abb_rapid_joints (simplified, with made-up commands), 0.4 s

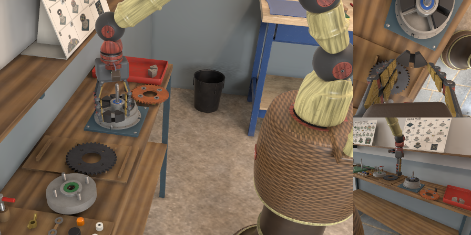R joints -8 27 29 73 3 52 70, 664 130 124, -1 1 -100, -90 -44 0, 72. Torso joints 246. Base. Camera 373 1166 800, 7 -84 -54, -99 -12 6
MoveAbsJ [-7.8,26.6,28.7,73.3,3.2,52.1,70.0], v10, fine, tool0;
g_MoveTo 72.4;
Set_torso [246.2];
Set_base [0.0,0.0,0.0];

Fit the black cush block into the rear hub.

MoveAbsJ [-1.0,29.4,27.4,70.4,2.6,53.7,80.3], v300, fine, tool0;
g_MoveTo 64.9;
